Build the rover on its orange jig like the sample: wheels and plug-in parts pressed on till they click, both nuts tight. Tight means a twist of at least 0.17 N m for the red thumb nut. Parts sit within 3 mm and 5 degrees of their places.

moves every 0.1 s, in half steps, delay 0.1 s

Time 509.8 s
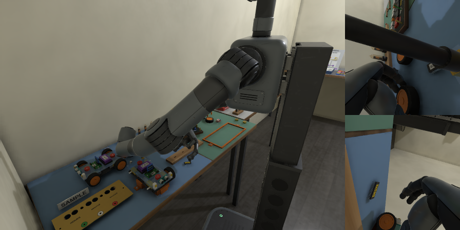C525 R510638439436544437571502429074t517501624i528592625m506592624r487540567e599592521 L439651464455587520458499409055t517491624i527419624m506419624r487460566e493570370

Lt506446480i498528494m500525492r500500497
Li498530493m500527491r500500497
Lt506453484i498528494m500525493r500500497
Lt505460488i498523495m500521494r500500497
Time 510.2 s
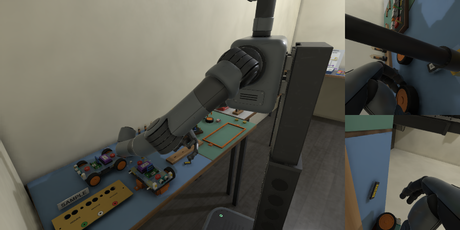C525 R510638439436544437571502429074t517501624i528592625m506592624r487540567e599592521 L439651463455587520458499409051t515487624i527420624m506419624r487460563e493570370

Lt505467492i498519497m500518496r500500497
L500496500t504474495i499515498m500514497
L500478500t503482498i499511499m500510498r500499497
L501454498t502490499i499507499m500506499
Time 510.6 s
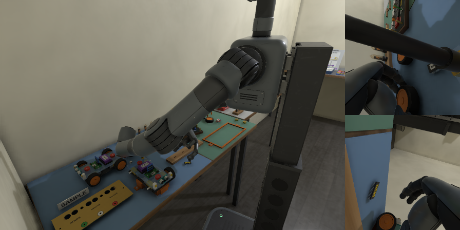C525 R510638439436544437571502429074t517501624i528592625m506592624r487540567e599592521 L439650463455587520458499409052t516488624i527420625m506420624r487460559e493570370

L501426498t501492500i499506500m500504500r500499498
L502406497499500497500r500498499
L503396492499496494500t501482498i499510499m500508498r500499501
L504396486496492491500t502468494i499516497m500514496
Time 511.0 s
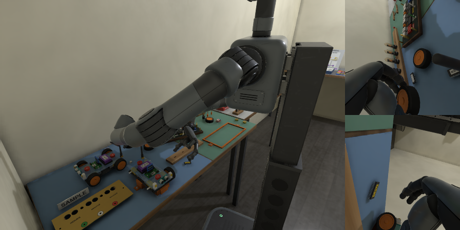C525 R510638439436544437571502429074t517501624i528592625m506592624r487540567e599592521 L439634463455587520458499409054t517490624i527420625m506420625r486457556e489560364

L509402475493488484500t504455487i498524495m500521494
L511410464492484479500i498523495
L513428456491480473500t505458489i498522496m500519495r500500499
L513446452492478471500t505463491i498520496m500517495
